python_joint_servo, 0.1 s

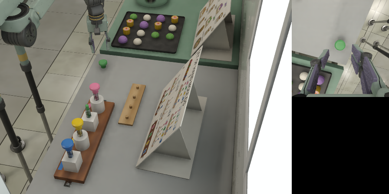R joints -87 102 69 132 67 97 24, 540 101 120, 0 -1 -100, -95 -30 0, 54. Torso joints 605. Base. Camera 1043 -1157 1081, -17 70 -69, 98 21 -2
arm.servo_j([-1.512, 1.775, 1.211, 2.298, 1.175, 1.687, 0.418])
arm.gripper.move(0.054)
torso.move(0.605)
base.move(0.000, 0.000, 0.000)

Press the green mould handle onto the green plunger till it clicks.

arm.servo_j([-1.535, 1.783, 1.259, 2.315, 1.204, 1.646, 0.437])
torso.move(0.607)
